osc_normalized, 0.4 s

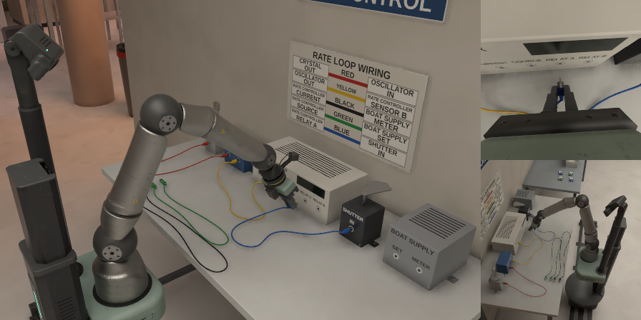R 585 -102 55, 48 -7 -87, -1 -100 7, 12. Base. Camera -281 -996 846, 53 71 -46, 80 -60 0

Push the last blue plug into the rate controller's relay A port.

[0.115, -0.011, -0.008, 0.000, 0.000, 0.000, 1.00, 0.000, 0.000, 0.000]
